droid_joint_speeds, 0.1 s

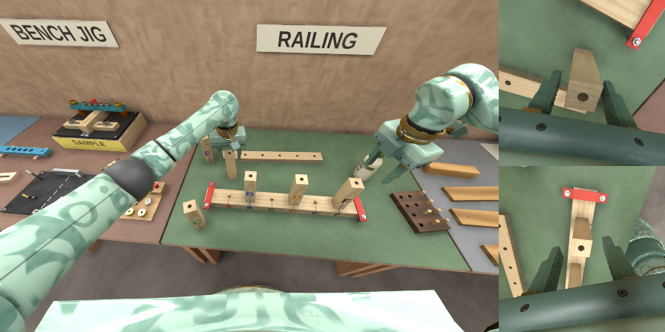R joints 92 73 -87 119 -126 110 85, 391 -348 1055, 0 0 -100, -97 -25 0, 53. L joints 64 4 -55 62 91 -125 -86, 547 58 941, -1 1 -100, -10 100 1, 53. Torso joints 387. Base. Head -1 52. Camera 125 -2 1417, 62 -1 -78, -2 -100 0

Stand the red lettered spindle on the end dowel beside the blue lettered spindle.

[0.00, 0.00, 0.00, 0.00, 0.00, 0.00, 0.00, 0.52, -0.14, -0.05, -0.05, -0.19, -0.32, 0.37, -0.29, 0.52, 0.000, 0.000, 0.000, 0.00, 0.00, 0.00]
